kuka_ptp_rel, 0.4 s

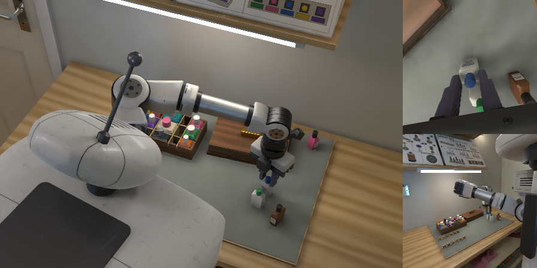R joints -43 107 94 115 76 80 -59, 670 -113 77, 0 0 -100, -20 -98 0, 26. Torso joints 620. Base. Camera -230 -414 1303, 58 33 -75, 51 -86 1

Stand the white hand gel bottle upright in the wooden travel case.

PTP_REL {A1 -0.20, A2 0.13, A3 -0.24, A4 0.00, A5 -0.20, A6 0.15, A7 0.17}
GRIP(0.0)
